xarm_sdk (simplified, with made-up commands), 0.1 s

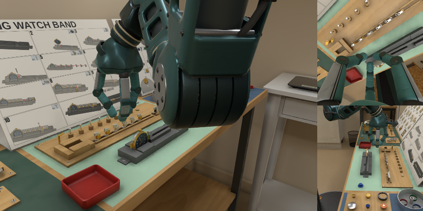R 307 -276 84, 0 0 -100, -99 -11 0, 17, tips 0 -17 152, 14 8 153, -15 8 153. Base. Camera 88 206 295, 25 -90 -35, -96 -28 3
arm.set_servo_cartesian([306.6, -275.6, 83.7, 179.9, 0.1, -83.7])
arm.set_gripper_position(98)
arm.move_thumb(0.0, -17.0, 152.5)
arm.move_index(14.4, 8.3, 152.8)
arm.move_middle(-14.7, 8.5, 152.7)
base.move(0.0, 0.0, 0.0)

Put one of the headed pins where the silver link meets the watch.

arm.set_servo_cartesian([356.2, -268.5, 81.3, 180.0, -0.1, -81.7])
arm.set_gripper_position(84)
arm.move_thumb(0.0, -16.7, 152.5)
arm.move_index(12.6, 7.4, 151.7)
arm.move_middle(-13.1, 7.7, 151.8)
